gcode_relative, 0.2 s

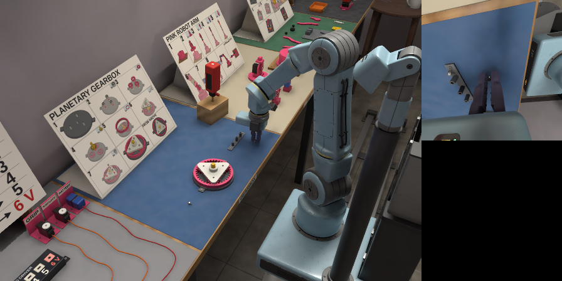R 344 -116 21, 0 0 -100, -100 -8 0, 7. Base. Camera -79 922 900, 40 -67 -62, -87 -50 -1

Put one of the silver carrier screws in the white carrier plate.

G91 G1 X3.9 Y9.9 Z23.5 A-5.5 B-0.2 C-0.5 S0.0
